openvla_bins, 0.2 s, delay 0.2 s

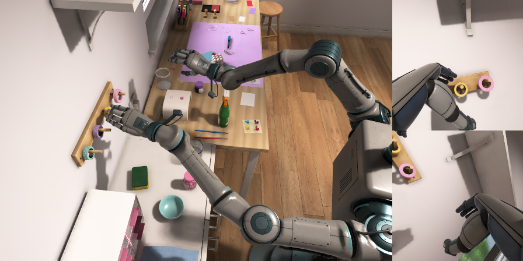R -74 -259 1107, -74 -11 67, -55 -48 -68, 66, tips 15 7 122, 21 88 123, 4 88 123, -12 89 120, -28 89 104. L -237 -51 944, -52 -10 85, 74 43 51, 93, tips 15 10 122, 21 -103 119, 4 -105 123, -13 -106 119, -28 -102 98. Camera 1027, 0 -64 -77

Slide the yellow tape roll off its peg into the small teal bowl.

128 128 128 128 128 128 182 128 128 128 128 128 128 128 128 128 128 128 128 128 128 128 118 122 136 133 131 126 255 128 128 128 128 128 128 128 128 128 128 128 128 128 128 128
